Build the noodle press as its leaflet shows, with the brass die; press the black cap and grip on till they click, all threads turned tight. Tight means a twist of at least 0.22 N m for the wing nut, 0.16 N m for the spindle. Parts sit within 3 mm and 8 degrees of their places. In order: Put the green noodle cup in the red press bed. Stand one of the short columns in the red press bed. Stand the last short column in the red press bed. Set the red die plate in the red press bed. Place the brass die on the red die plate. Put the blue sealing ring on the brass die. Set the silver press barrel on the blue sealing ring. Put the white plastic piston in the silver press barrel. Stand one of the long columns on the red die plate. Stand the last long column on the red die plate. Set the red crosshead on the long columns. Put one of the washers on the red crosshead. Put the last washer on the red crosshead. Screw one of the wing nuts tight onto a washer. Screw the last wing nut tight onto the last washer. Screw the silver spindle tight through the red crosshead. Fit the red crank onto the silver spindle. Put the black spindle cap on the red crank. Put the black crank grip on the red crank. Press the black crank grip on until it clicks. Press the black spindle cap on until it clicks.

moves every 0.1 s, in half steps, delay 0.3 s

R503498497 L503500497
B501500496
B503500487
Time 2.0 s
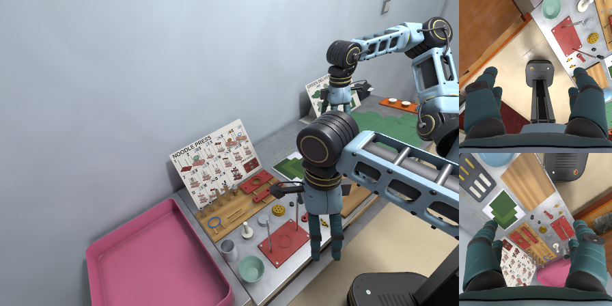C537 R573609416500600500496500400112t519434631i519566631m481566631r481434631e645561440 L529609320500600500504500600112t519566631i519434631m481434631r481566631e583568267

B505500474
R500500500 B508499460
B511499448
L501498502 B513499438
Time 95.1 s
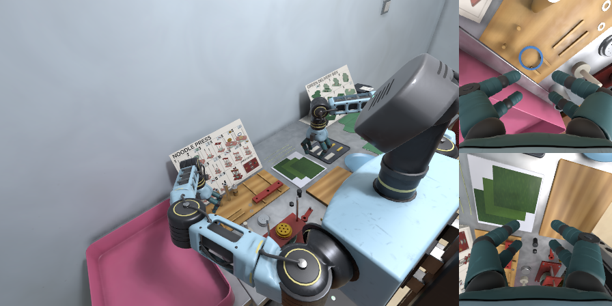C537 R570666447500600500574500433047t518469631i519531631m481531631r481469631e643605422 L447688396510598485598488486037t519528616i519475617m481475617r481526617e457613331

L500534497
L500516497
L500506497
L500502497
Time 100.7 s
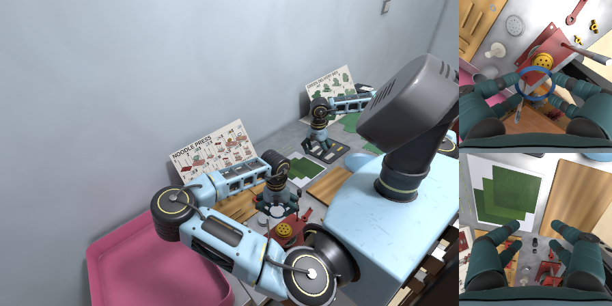C537 R570666447500600500574500433047t518469631i519531631m481531631r481469631e643605423 L516662368499600499598501483040t519528612i519471613m481472612r481527612e456592325

L502590496e507540522
L501564494
L499536496
hold
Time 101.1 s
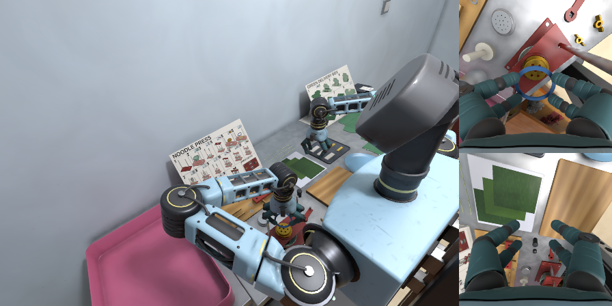C537 R570666447500600500574500433047t518469631i519531631m481531631r481469631e643605422 L519678367500600499599500483040t519528612i519471613m481472612r481527612e457600330

L499506498
hold
hold
L500500497
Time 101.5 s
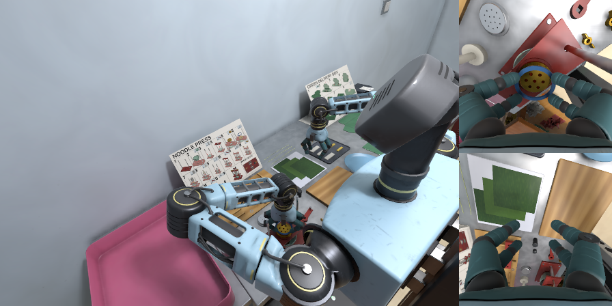C537 R570666447500600500574500433047t518469631i519531631m481531631r481469631e643605422 L519685367500600500598500483040t519528612i519471613m481472612r481527612e458602331

L500500497
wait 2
L500502497
L500506497
hold
L499506498
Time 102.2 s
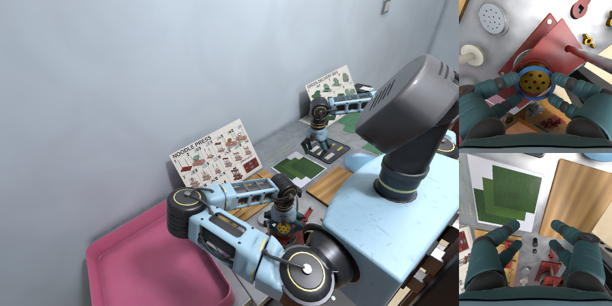C537 R570666447500600500574500433047t518469631i519531631m481531631r481469631e643605422 L519685367500600500598500483040t519528612i519471613m481472612r481527612e458602331

L499504498
L499506498
L500506497
L500506497
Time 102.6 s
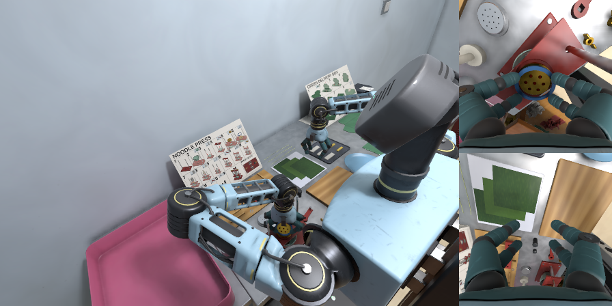C537 R570666447500600500574500433047t518469631i519531631m481531631r481469631e643605422 L519686367500600500598500483040t519528612i519471613m481472612r481527612e458603331

L500506497
L499508496
L499508496
L500510497i501506498m501506497r501496498
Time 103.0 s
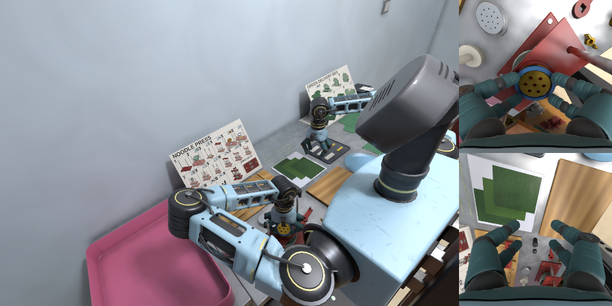C537 R570666447500600500574500433047t518469631i519531631m481531631r481469631e643605422 L519687367500600500598500483040t519528612i519471613m481472612r481527612e458603332

Li501506498m501506497r501496498
Li501506498m501506497r501496498
Li501506498m501506497r501496498
Li501506498m501506498r501496499
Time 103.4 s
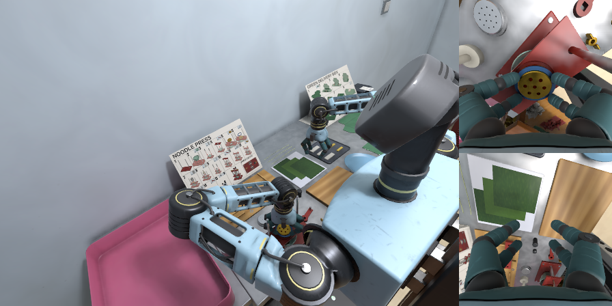C537 R570666447500600500574500433047t518469631i519531631m481531631r481469631e643605422 L519689367500600500598500483040t519528612i519471613m481472612r481527612e458604332

Li501506498m501506498r501496499
Li501506498m501506498r501496499
Lt500498499i501503499m501503499r501498499
L499498498t500500499i500499500m500500499r500500499
Lt500503502i500496503m500497502r500501501
Lt500506505i500493505m500494505r500504504
L500490497m500495504
L500476497
L499470496i500501500r500504503
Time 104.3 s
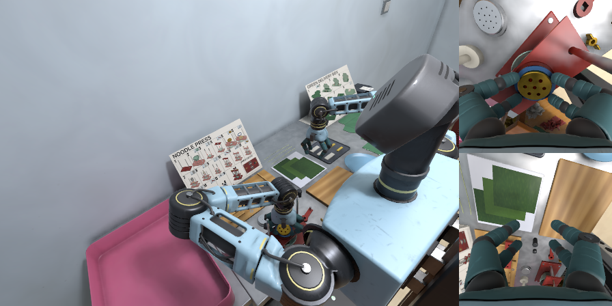C537 R570666447500600500574500433047t518469631i519531631m481531631r481469631e643605422 L519689367500600500598500483043t519529613i519470614m481471613r481527612e458604332

Li500501500r500503502
L500490497i500501499
Lr500501500
hold
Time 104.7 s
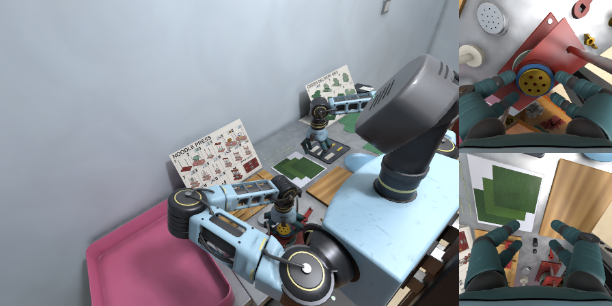C537 R570666447500600500574500433047t518469631i519531631m481531631r481469631e643605422 L519685367500600500598500483052t519534617i519466617m481467616r481532616e457602331

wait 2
Lt500504504i500496505m500495505r500505505
Lt500514511i500485512m500485512r500515512
Lt500525513i500475514m500474514r500526514
Lt500525509i500473509m500473509r500527509
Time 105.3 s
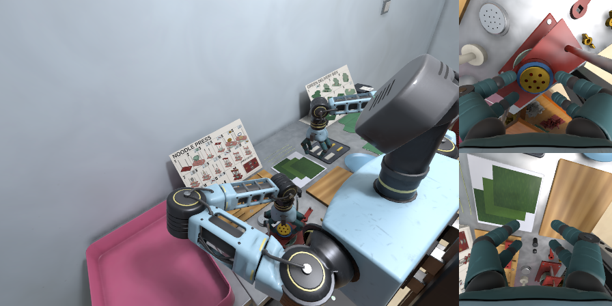C537 R570666447500600500574500433047t518469631i519531631m481531631r481469631e643605422 L519684367500600500598500483052t519534617i519466617m481467617r481533617e458602331

Lt500515504i500481504m500481504r500519504
Lt500508501
Lt500503500
hold
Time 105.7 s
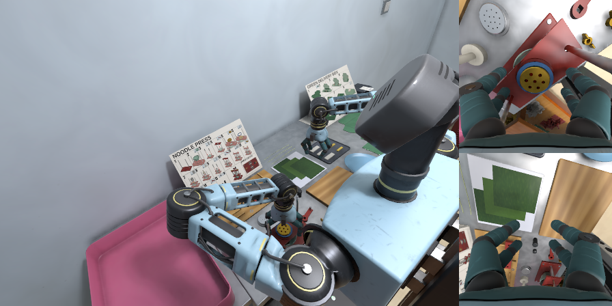C537 R570666447500600500574500433047t518469631i519531631m481531631r481469631e643605422 L519685367500600500598500483105t519561631i519440631m481440631r481560631e458602331

L499496498t500495500i500506500m500506500r500494500
L500476497t500488500i500512500m500512500r500488500
L499450498i500511500m500512500
L498410497t500490499i500511499m500511499r500490499
L495380496500502500500t500490500i500511500m500511500r500489500
